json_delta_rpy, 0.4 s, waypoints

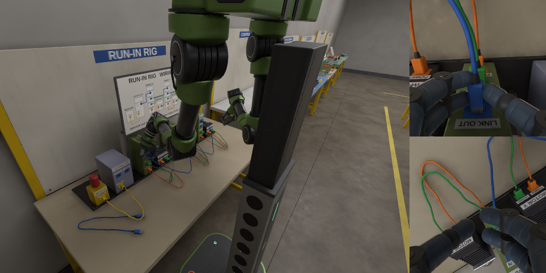R 344 -448 244, 41 8 -91, 41 88 26, 6, tips 0 -12 146, 12 11 146, -12 11 147. L 535 66 147, 9 -2 -100, 15 99 -1, 9, tips 0 13 144, 12 -13 146, -12 -14 147. Base. Camera -254 650 843, 50 -71 -50, -80 -59 5

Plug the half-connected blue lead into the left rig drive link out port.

{"right": {"position": {"x": -0.2, "y": 0.0, "z": 0.0}, "grip": 0.05, "thumb": {"thumb_x": 0.0, "thumb_y": 0.1, "thumb_z": 0.0}, "index": {"index_x": 0.0, "index_y": -0.1, "index_z": 0.7}, "middle": {"middle_x": 0.0, "middle_y": -0.3, "middle_z": -0.6}}, "left": {"position": {"x": 10.6, "y": -0.7, "z": 1.8}, "rotation": {"roll": 0.1, "pitch": -0.7, "yaw": 0.2}, "grip": 0.00, "thumb": {"thumb_x": 0.0, "thumb_y": -13.5, "thumb_z": -6.0}, "index": {"index_x": 0.0, "index_y": 11.8, "index_z": -4.6}, "middle": {"middle_x": 0.0, "middle_y": 12.9, "middle_z": -5.0}}, "base": {"forward": 0.1, "left": 0.0, "turn_left": 0.0}}
